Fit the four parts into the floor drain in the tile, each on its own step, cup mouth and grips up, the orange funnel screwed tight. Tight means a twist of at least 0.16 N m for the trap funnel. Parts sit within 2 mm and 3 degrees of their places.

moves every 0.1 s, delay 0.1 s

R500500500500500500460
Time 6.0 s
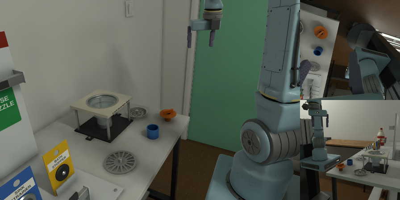C527 R558552461504600506600495507072e576490381

R495505496500498500460
R487514491500495500460
R477523484500486500460
R471529480499473501462
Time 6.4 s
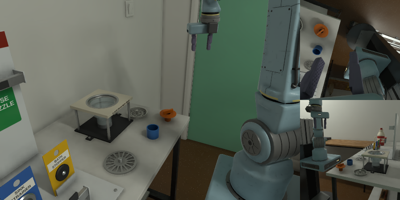C527 R555556459504600506599495513040e576490380

R467533476499462501500
R467534476499458500500
R466534476498455500500
R466534476498455500500
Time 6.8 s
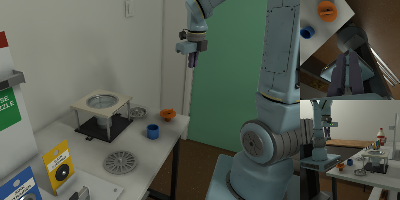C527 R540571449500600506576496564007e574489379

R466535476498455500500
R466535475498455500500
R468533477499456500500
R468533476499455500500
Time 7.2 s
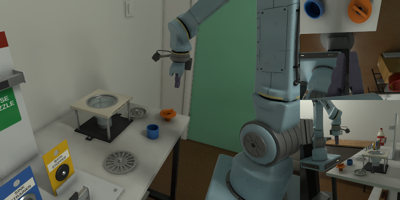C527 R526586439498600502519498598007e569490383

R467535475499454499500
R467535476499455499500
R470534478499460499500e477511525
R473533481499467499500
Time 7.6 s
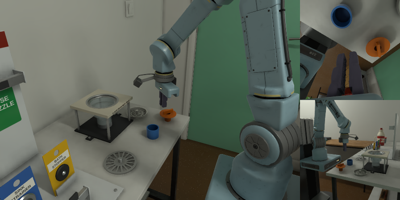C527 R511601428499600500453499588007e560493392

R481529486500479500500
R487525490500489500500
R494517495500495500500
hold
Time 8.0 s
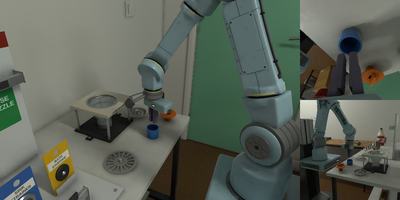C527 R504613423500600500430500571007e551499400

hold
hold
R500501501
R500509503
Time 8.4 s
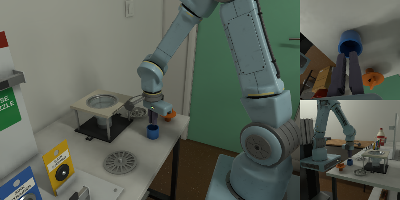C527 R504614423500600500430500571007e549499401

R501517505
R501518503
R500513500
R500507500
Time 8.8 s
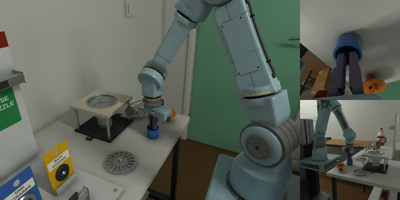C527 R504620424500600500430500571007e546502405

hold
hold
hold
R498500501500500500513
R497500503
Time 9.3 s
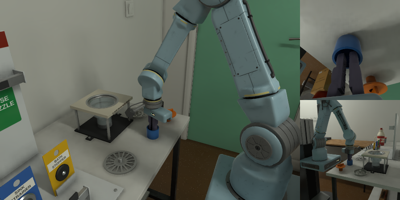C527 R504621424500600500430500571007e545503406

hold
hold
hold
R499499500
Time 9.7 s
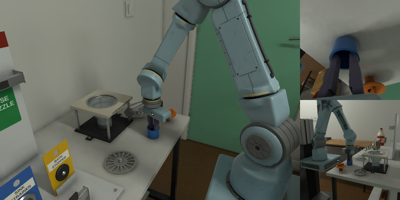C527 R503621425500600500430500571017e544503406

R500496500
R500491500
R499480501
R498469501
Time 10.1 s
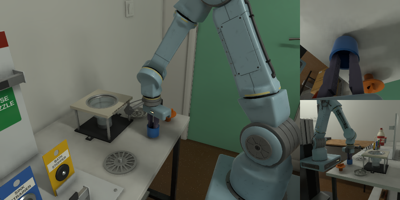C527 R503618425500600500430500571017e546502405

R495460502
R489455504
R481455506e512493490
R474459509
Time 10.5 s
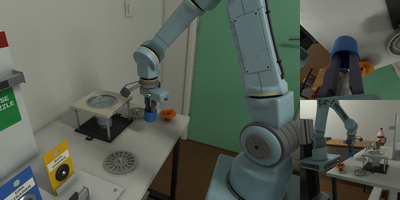C527 R499600426500600500430500571017e553497398

R467469512
R461477514
R456485516
R454492517
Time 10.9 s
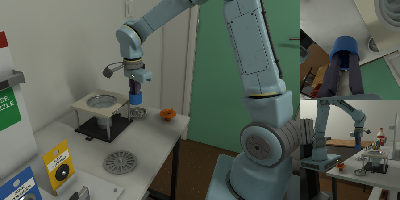C527 R485587432500600500430500571017e550498399

R452496517
R455498516
R459500514
R464504512
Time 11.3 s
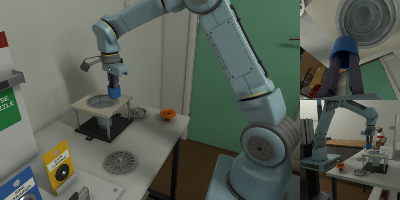C527 R465585439501600500430501571017e537507407

R473509510e479520513
R484512506
R493508503
hold
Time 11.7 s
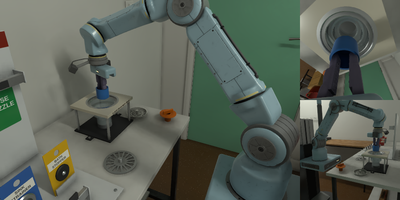C527 R455589443500600500430500571017e527515412

hold
hold
hold
R498509500
R497518499
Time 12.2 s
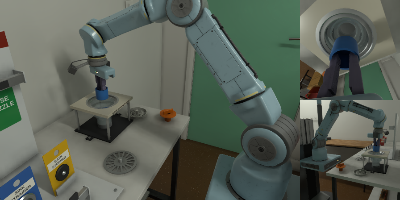C527 R455589443500600500430500571017e526516412

R498526499
R500529500
R500528500
R500524500
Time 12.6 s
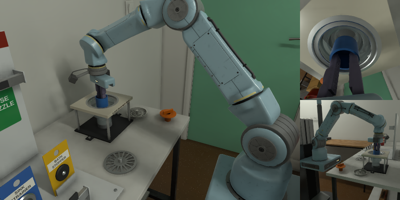C527 R454599443500600500430500571017e524519414

R501522500
R500521500
R499522500
R499520500e497508507
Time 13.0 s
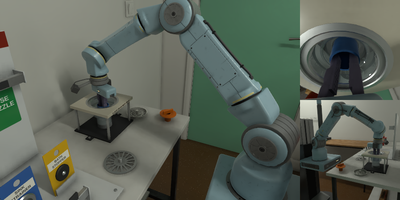C527 R454608443500600500430500571017e522522416

R500512500
R500508500
hold
R500501500
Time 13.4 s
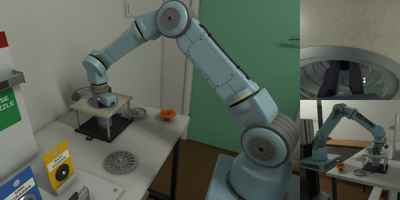C527 R454615443500600500430500571017e520524418

hold
hold
R500500500500500500495
R501499499
R501498499500500500493
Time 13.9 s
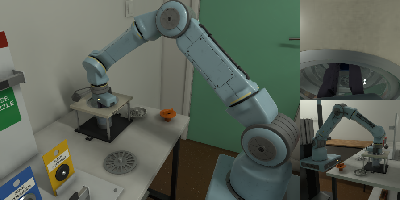C527 R454615443500600500430500571016e520525418

R501494499
R501482500500497500504
R502468500500492500500
R507460501500479500500
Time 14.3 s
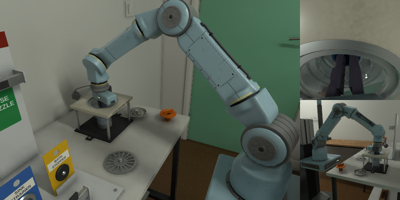C527 R454611442500600500429500570008e521523417

R513460502500466501500
R521466504500460501500
R527473504500457500500e531483505
R532483505500456500500
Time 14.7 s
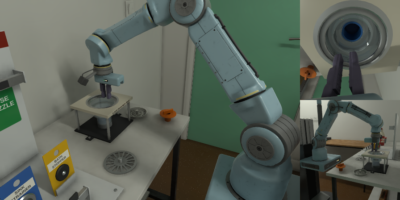C527 R460595443499600500406499533012e531515416

R536492505500457500500
R537499504500458500500
R538504505500457500500
R538508506500456500500
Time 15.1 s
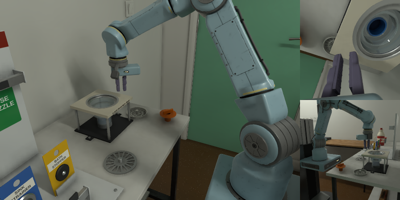C527 R475591445500600500405500470012e545508417

R537510505500456500500e530496508
R536511505500457500500e529497509
R536512505500458500500e528498508
R536513504500457500500
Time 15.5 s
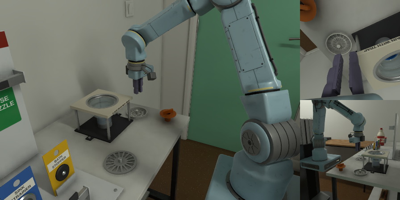C527 R491595447500600500443500418012e558506420

R536513505500457500500
R536513505500457501500
R535513504500459501500
R534516505500463500500
